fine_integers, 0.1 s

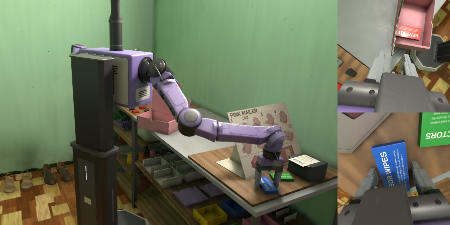R 112 -765 27, 0 0 -100, 62 -79 0, 71. L 519 192 226, 0 -57 -82, -100 0 0, 36. Base. Camera -1010 -976 649, 81 51 -30, 54 -84 4
11245,-76481,2750,-29680,-10221,41,7108,51896,19218,22612,18755,-18704,5878,3603,0,0,0

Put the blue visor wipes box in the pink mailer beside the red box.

11251,-76491,2739,-29684,-10220,37,5208,51902,19233,22610,18754,-18705,5879,3603,0,0,-1
